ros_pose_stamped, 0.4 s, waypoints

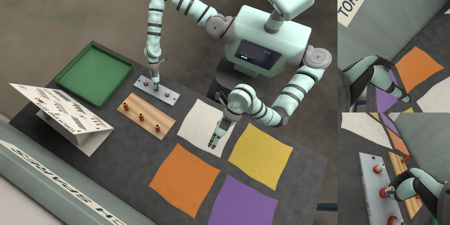R 346 -424 53, 3 -1 -100, 84 54 2, 9, tips 13 29 104, 17 51 105, 4 50 105. L 552 -19 267, 0 0 -100, -100 0 0, 81, tips 13 10 103, 18 -89 104, 3 -89 105. Base. Camera 874 -79 1028, -38 -19 -91, -47 88 2
right_pose: {position: {x: 0.3457, y: -0.4236, z: 0.0530}, orientation: {x: 0.479, y: 0.878, z: 0.004, w: 0.017}}
right_gripper: {position: 0.0092}
right_thumb: {thumb_x: 0.0129, thumb_y: 0.0286, thumb_z: 0.1044}
right_index: {index_x: 0.0173, index_y: 0.0511, index_z: 0.1052}
right_middle: {middle_x: 0.0036, middle_y: 0.0497, middle_z: 0.1045}
left_pose: {position: {x: 0.5517, y: -0.0190, z: 0.2670}, orientation: {x: -0.707, y: 0.707, z: 0.001, w: 0.000}}
left_gripper: {position: 0.0806}
left_thumb: {thumb_x: 0.0127, thumb_y: 0.0103, thumb_z: 0.1033}
left_index: {index_x: 0.0178, index_y: -0.0890, index_z: 0.1043}
left_middle: {middle_x: 0.0035, middle_y: -0.0895, middle_z: 0.1053}
base: {forward: 0.0000, left: 0.0000, turn_left: 0.000}

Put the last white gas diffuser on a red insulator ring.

right_pose: {position: {x: 0.3457, y: -0.4236, z: 0.0470}, orientation: {x: 0.483, y: 0.876, z: 0.004, w: 0.013}}
right_gripper: {position: 0.0000}
right_thumb: {thumb_x: 0.0127, thumb_y: 0.0361, thumb_z: 0.1023}
right_index: {index_x: 0.0173, index_y: 0.0460, index_z: 0.1041}
right_middle: {middle_x: 0.0039, middle_y: 0.0469, middle_z: 0.1038}
left_pose: {position: {x: 0.5515, y: -0.0191, z: 0.2671}, orientation: {x: -0.707, y: 0.707, z: 0.001, w: 0.000}}
